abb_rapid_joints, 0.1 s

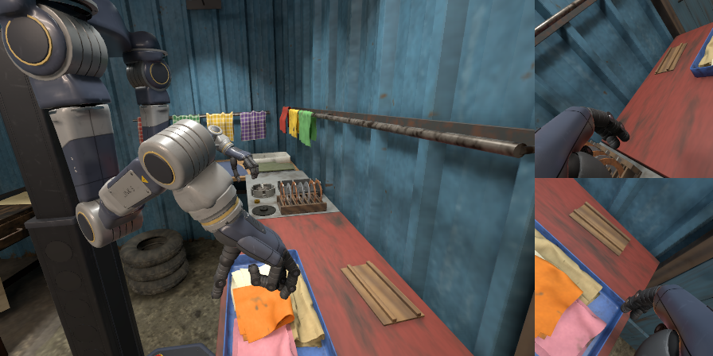R joints 9 4 33 112 17 -97 -43, 355 -354 1010, -17 -3 -98, 98 11 -18, 89, tips 15 -5 125, 24 99 126, 7 99 126, -10 40 66, -22 39 59. L joints 52 0 4 100 55 -98 -82, 361 319 993, 23 -18 -96, -77 56 -29, 66, tips 15 -6 124, 24 -87 125, 7 -87 125, -10 -40 66, -21 -39 60. Torso joints 766. Base. Camera 360 -689 1290, 8 95 -29, 99 -10 -5
T_ROB_R: MoveAbsJ [8.7,4.4,32.6,112.2,17.3,-96.8,-43.4], vmax, fine, tool0;
T_ROB_R: g_MoveTo 89.3;
T_ROB_R: Set_thumb [14.6,-5.4,124.6];
T_ROB_R: Set_index [23.8,98.9,125.6];
T_ROB_R: Set_middle [6.5,99.0,125.8];
T_ROB_R: Set_ring [-10.1,40.1,65.9];
T_ROB_R: Set_little [-21.6,38.7,59.5];
T_ROB_L: MoveAbsJ [51.8,-0.4,3.6,100.4,54.7,-97.5,-82.4], vmax, fine, tool0;
T_ROB_L: g_MoveTo 66.0;
T_ROB_L: Set_thumb [14.5,-6.4,124.3];
T_ROB_L: Set_index [23.8,-87.4,125.3];
T_ROB_L: Set_middle [6.7,-87.4,125.4];
T_ROB_L: Set_ring [-9.6,-40.5,65.9];
T_ROB_L: Set_little [-21.3,-38.7,59.6];
Set_torso [766.2];
Set_base [0.0,0.0,0.0];

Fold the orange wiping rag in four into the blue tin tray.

T_ROB_R: MoveAbsJ [12.0,2.3,35.4,115.3,21.0,-99.1,-47.2], vmax, fine, tool0;
T_ROB_R: g_MoveTo 93.5;
T_ROB_R: Set_thumb [14.6,-7.4,124.6];
T_ROB_R: Set_index [23.7,100.9,125.6];
T_ROB_R: Set_middle [6.5,101.6,125.8];
T_ROB_R: Set_ring [-10.2,39.9,65.7];
T_ROB_R: Set_little [-20.9,38.7,59.6];
T_ROB_L: MoveAbsJ [52.7,-2.9,4.6,105.0,53.6,-97.9,-80.3], vmax, fine, tool0;
T_ROB_L: g_MoveTo 77.1;
T_ROB_L: Set_thumb [14.5,1.6,124.3];
T_ROB_L: Set_index [23.8,-95.4,125.3];
T_ROB_L: Set_middle [6.6,-95.4,125.4];
T_ROB_L: Set_ring [-9.6,-40.5,66.0];
T_ROB_L: Set_little [-20.8,-39.6,59.3];
Set_base [0.1,0.0,0.0];
